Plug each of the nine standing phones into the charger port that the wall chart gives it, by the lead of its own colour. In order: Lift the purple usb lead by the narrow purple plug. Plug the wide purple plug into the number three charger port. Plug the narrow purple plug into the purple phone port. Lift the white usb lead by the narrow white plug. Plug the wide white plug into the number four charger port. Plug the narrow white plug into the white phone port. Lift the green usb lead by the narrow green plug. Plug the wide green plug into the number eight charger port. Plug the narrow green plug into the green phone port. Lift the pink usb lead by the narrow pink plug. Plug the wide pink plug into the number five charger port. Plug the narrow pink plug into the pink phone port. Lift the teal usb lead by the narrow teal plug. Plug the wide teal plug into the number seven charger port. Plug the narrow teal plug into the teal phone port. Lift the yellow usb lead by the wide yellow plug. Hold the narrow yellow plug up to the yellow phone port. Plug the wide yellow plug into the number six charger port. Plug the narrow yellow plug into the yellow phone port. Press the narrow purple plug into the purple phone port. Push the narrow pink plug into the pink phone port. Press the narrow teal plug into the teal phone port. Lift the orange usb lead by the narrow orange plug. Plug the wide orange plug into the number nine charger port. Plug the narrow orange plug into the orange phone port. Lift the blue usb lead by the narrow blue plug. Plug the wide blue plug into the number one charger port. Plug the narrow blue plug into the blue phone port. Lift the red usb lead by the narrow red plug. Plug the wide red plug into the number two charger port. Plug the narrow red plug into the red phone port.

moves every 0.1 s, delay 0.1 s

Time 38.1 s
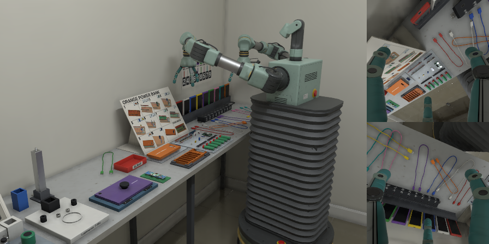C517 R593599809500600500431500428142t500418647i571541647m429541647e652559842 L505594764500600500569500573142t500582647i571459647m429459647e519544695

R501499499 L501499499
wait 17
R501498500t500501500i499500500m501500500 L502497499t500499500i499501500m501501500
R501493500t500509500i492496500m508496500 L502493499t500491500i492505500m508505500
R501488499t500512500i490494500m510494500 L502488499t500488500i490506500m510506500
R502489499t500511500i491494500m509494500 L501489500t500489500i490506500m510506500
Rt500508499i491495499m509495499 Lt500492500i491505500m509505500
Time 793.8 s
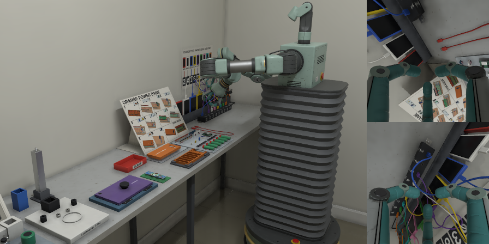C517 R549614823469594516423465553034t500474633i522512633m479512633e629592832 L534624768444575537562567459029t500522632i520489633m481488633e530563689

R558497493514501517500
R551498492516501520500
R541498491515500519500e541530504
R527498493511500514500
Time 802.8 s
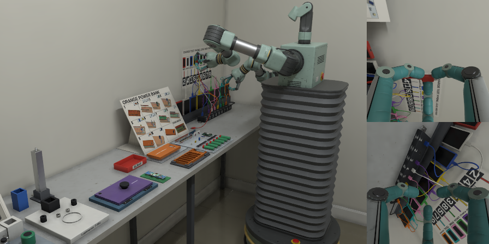C517 R567609813439568540443427538036t500474633i522512633m478513633e642605834 L516559772417506556468413462015t500516632i514493631m486492631e535524684

R495498477e481486498 L502430498508500512500e511472489
R495498475e479479501 L505438500504500506500e515467489
R495497475e477476500 L508444502
R495498474e477475500 L512449504
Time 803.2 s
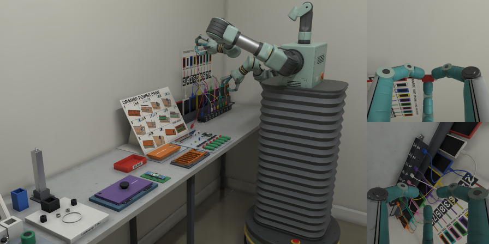C517 R564609805439568540443427538036t500474633i522512633m478513633e635599834 L517536772417493556477414455015t500516632i514493631m486492631e540513680

R494498474e475474497 L515451506
R494498472e474472495 L519452508
R494498471e473471493 L521454510
R494498470e472470490 L524455511
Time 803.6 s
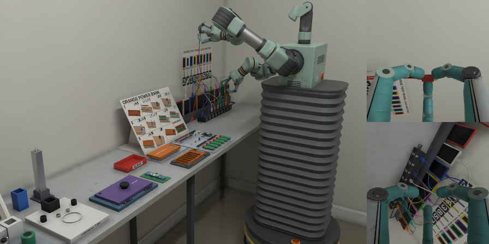C517 R562609796439568540443427538036t500474633i522512633m478513633e626588832 L522519775417493555477414455015t500516632i514493631m486492631e547501680

R494498470e472471488 L525457512
R494498469e471470484 L527458513
R493498469e472470482 L528459514
R493498469e473470480 L530460515
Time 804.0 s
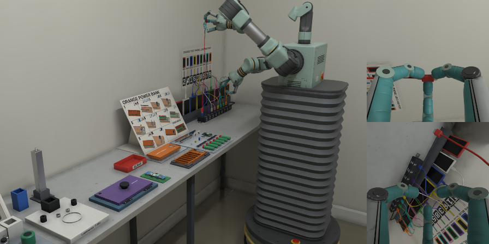C517 R559609785439568540443427538036t500474633i522512633m478513633e615577827 L531505779417493555477414455015t500516632i514493631m486492631e556492683

R493498470e475471478 L530462515
R495498473e479476480 L527468514
R497498479e485483484 L521475511
R499499488e492492490 L513486506
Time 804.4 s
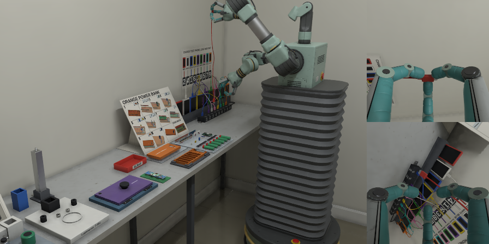C517 R556608776439568540443427538036t500474633i522512633m478513633e607567820 L540494784417493555477413455015t500516632i514493631m486492631e564485687

Re498500497 L506493502
hold
R501499499
hold
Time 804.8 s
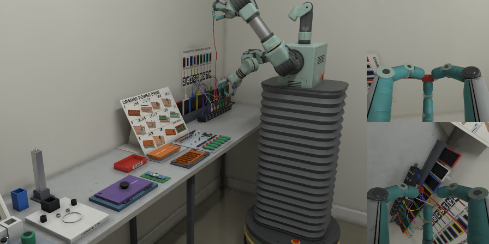C517 R556609775439568540443427538036t500474633i522512633m478513633e606566819 L541492785417493555477414455015t500516632i514493631m486492631e565484688

hold
Lm511507493
R502498500
L502498499
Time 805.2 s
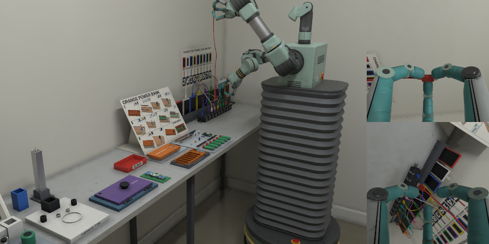C517 R556609775439568540443427538036t500474633i522512633m478513633e606566819 L541492785417493555477414455015t500516632i514493631m486492631e565484688

hold
hold
hold
hold
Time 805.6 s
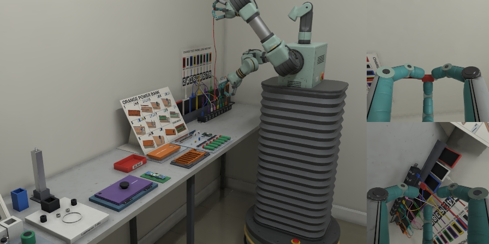C517 R556609775439568540443427538036t500474633i522512633m478513633e606566819 L541492785417493555477414455015t500516632i514493632m486492631e565484688

hold
L502499500
hold
hold
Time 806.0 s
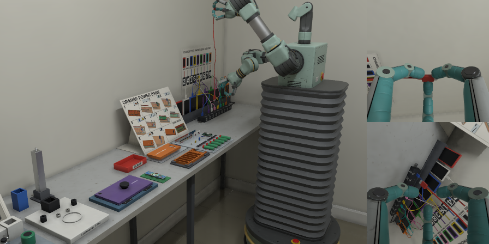C517 R556609775439568540443427538036t500474633i522512633m478513633e606566819 L541492785417493555477414455015t500516632i514493632m486492631e565484688

hold
hold
hold
hold
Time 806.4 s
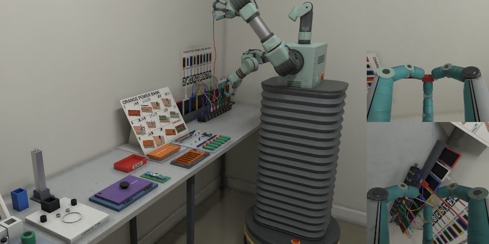C517 R556609775439568540443427538036t500474633i522512633m478513633e606566819 L541492785417493555477414455015t500516632i514493632m486492631e565484688

hold
hold
hold
hold
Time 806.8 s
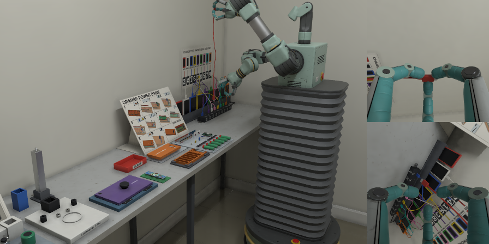C517 R556609775439568540443427538036t500474633i522512633m478513633e606566819 L541492785417493555477414455015t500516632i514493632m486492631e565484688

hold
hold
hold
hold
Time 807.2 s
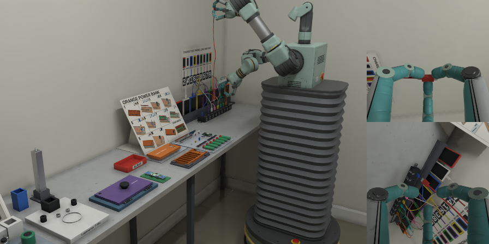C517 R556609775439568540443427538036t500474633i522512633m478513633e606566819 L541492785417493555477414455015t500516632i514493632m486492631e565484688

hold
hold
hold
hold
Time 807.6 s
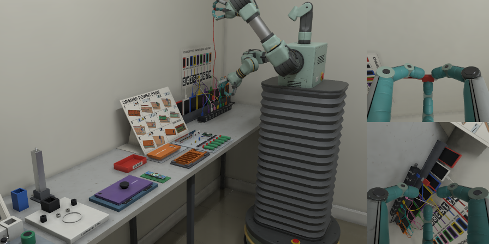C517 R556609775439568540443427538036t500474633i522512633m478513633e606566819 L541492785417493555477414455015t500516632i514493632m486492631e565484688

hold
hold
R499502502
R495506505499501499500
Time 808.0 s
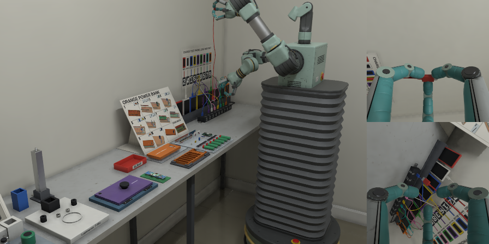C517 R556609775439568540443427538036t500474633i522512633m478513633e606566819 L541492785417493555477414455015t500516632i514493632m486492631e565484688

R490513510498501498500
R486517513497501497500
R484519516497501497500
R483520517497501497500
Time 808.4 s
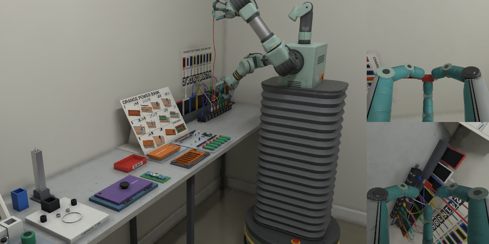C517 R551615779442572539441430541036t500474633i522512633m478513633e610575821 L541492785417493555477414455015t500516632i514493632m486492631e565484688

R483520516497501497500
R484519515497501498500
R487516513498500498500
R490512510498500499500
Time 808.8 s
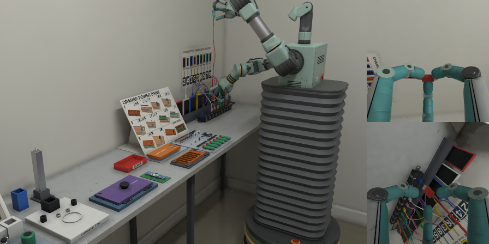C517 R545622785445575537439434544036t500474633i522512633m478513633e613582823 L541492785417493555477414455015t500516632i514493632m486492631e565484688

R494506505499500499500
hold
hold
hold
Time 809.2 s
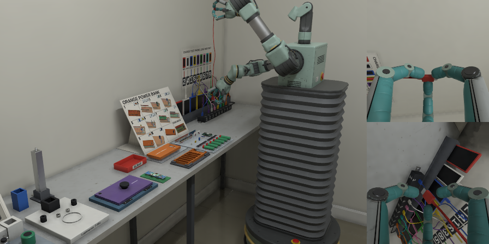C517 R543624786446576537439435545036t500474633i522512633m478513633e614583823 L541492785417493555477414455015t500516632i514493632m486492631e565484688

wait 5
R501499498503501505500t500503500i498499500m502499500 L502499499
R501498496505503508500t500505498i496498498m504498498
R502499495505503508500t500505500i497499500m503498500
Rt500504500i496498500m504497500
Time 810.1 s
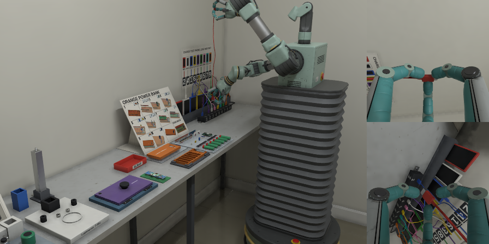C517 R543624786442571540443430543030t500477632i520511632m480512632e613585821 L541492785417493555477414455015t500516632i514493632m486492631e565484688

R501498499t500503501i497498501m503498501
Rt500500499i498499499m502499499
Rt500507495i489494493m511494493
Rt500501500i499499500m501499500
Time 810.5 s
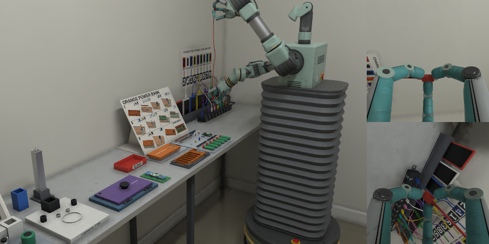C517 R543624785441569542446428543023t500480632i517510632m483510632e613586821 L541492785417493555477414455015t500516632i514493632m486492631e565484688

Rt500504498i494496497m507496497
Rt500506497i489495493m512495493
Rt500498502i501502502m498502502
Ri502504503m497504503
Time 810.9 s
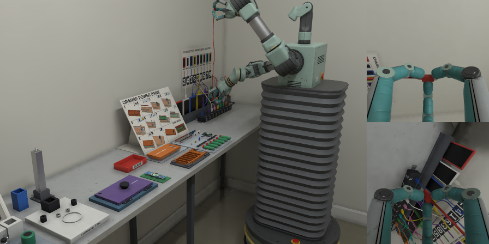C517 R543623785441569542446428543013t500486629i514506630m486505630e613586821 L541492785417493555477414455015t500516632i514493632m486492631e565484688

Ri502505503m496506503
Ri502504502
Ri501501500m500501500
Ri500499500m501499500
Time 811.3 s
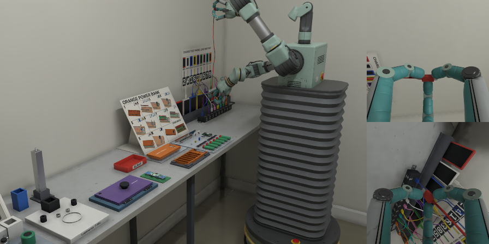C517 R543623785441569542446428543023t500481633i516511633m483511633e613586821 L541492785417493555477414455015t500516632i514493632m486492631e565484688

Rm501499499
hold
hold
hold
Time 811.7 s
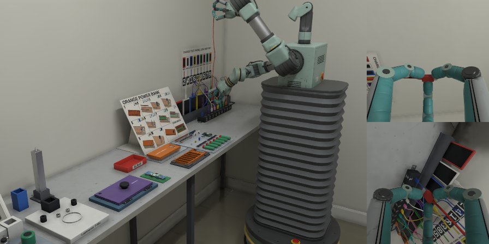C517 R543623785441569542446428543022t500481633i516509633m484510633e613586821 L541492785417493555477414455015t500516632i514493632m486492631e565484688

hold
R500499501
R498499502
hold
hold
